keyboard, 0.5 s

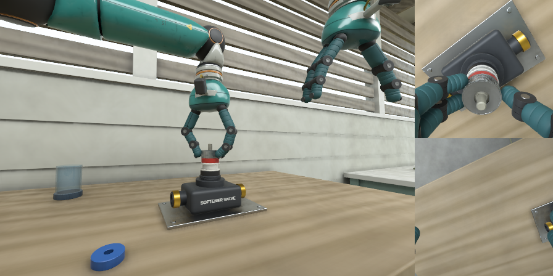R 253 -93 285, 0 100 0, -100 0 -4, 126, tips 0 -75 146, 12 74 147, -12 74 147. L 4 9 357, 0 100 0, -96 0 27, 33, tips 0 25 145, 12 -23 146, -12 -25 146. Base. Camera 980, 0 -5 100, 100 0 0

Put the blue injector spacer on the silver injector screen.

L> a7 r31 s9 k1 e1 z11 thumb 0 5 0 index 0 -5 1 middle 0 -4 0
